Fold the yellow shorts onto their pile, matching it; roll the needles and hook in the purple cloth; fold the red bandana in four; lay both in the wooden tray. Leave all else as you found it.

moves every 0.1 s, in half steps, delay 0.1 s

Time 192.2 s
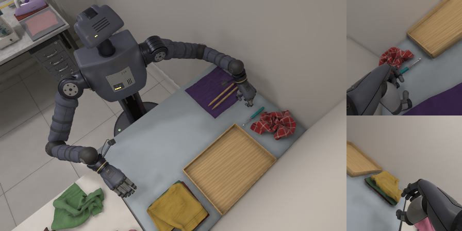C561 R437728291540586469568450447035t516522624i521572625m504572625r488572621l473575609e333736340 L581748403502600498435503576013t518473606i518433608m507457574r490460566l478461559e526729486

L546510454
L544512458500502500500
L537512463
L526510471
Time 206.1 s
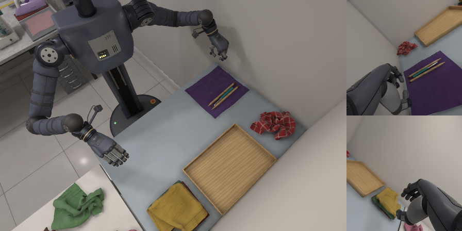C561 R435693315542586472572450452035t516522624i521572625m504572625r488572621l473575609e328701356 L545712455503600498427504568011t518472606i517434607m506456574r490459565l479461560e488703531

Lt500510512i498487514m499498517r500502510l500500502
Lt501525517i499473517m498479540r498493535l502503519
Lt499531514i502469511m498456546r496463553l498483543
Lt498528505i503478503m499446533r496437544l493448543
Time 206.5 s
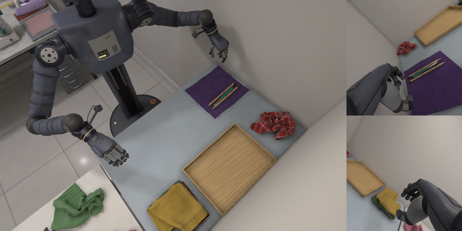C561 R435693315542586472572450452035t516522624i521572625m504572625r488572621l473575609e328701356 L545712455503600498427504568043t518488622i516413624m505448604r490459590l480464571e488703531

Li504488499m500460512r497442520l490437523
Lt498509499i503494499m500476501r501468502l494453501
Lr502488498l499479494
hold
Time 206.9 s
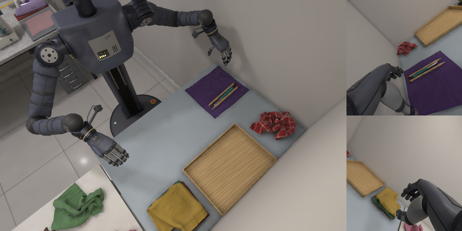C561 R435693315542586472572450452035t516522624i521572625m504572625r488572621l473575609e328701356 L545712455503600498427504568096t516511623i521395624m504397626r487397622l470400605e488703531

Ll501497498
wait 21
Ll500498499
hold
L499502496t500495502i500502501r500504500l500501501
R500500500501500502500 L498506487500502500500t500491503i500503501m500501500
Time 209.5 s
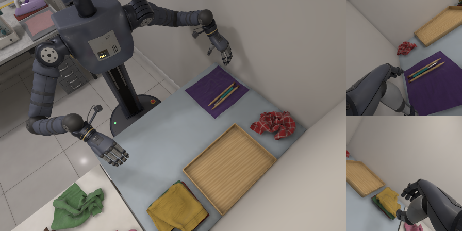C561 R435693315542586472572450452035t516522624i521572625m504572625r488572621l473575609e328701356 L545712455503600498427504568096t515512623i521395624m504394626r488394622l472396603e488703531

R499502498502500503500 L495512474500504500500t500497501i500502501r500501500l500501500
R495504494504502505500 L492524452501506502500t500499501i500502501r500501500l500501501
R493508490505502506500 L487534435501508502500t500496501i500504501m500503500
R489512486506502508500 L484540425501510502500t500489502i500506501m500504500
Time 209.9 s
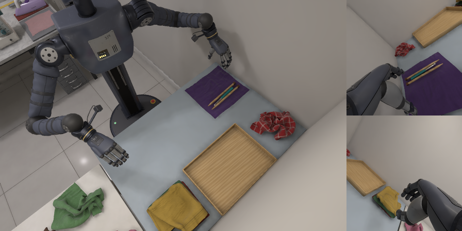C561 R435693315540588473573452451035t516522624i521572625m504572625r488572621l473575609e328700355 L544715449502600498429503570096t515507625i521398625m504395626r488397622l472398603e490702529

R486518481507502510500 L483542420501510502500t500488502i500506501m500504500
R483522477507502510500 L483544420501510502500t500505499i500496499m500501500
R482526476506502508500 L482548421501510502500t500510498i500494499
R478530474506504508500 L481548424500510500500
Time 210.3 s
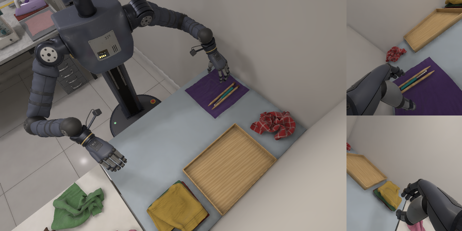C561 R432697311534591477575459448035t516522624i521572625m504572625r488572621l473575609e328698354 L541724432500600500434501575082t515498626i521403627m504399626r488398622l472399604e499702522

R476534471507504512500 L480550423500510500500
R473538467511504514500 L477550418
R470544460512504516500 L474552417498504501500
R467552452512504516500 L476556423497504500500
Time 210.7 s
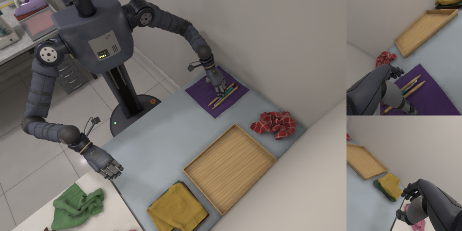C561 R426705305525595482577469444035t516522624i521572625m504572625r488572621l473575609e326696354 L537735415500600501439500579095t515508624i521398625m504398626r488398622l472399604e503706510

R467558452513504518500 L480556440
R471560457513506518500 L487556470
R478552467511506514500 L496550491
R485538479507506510500 L500538500
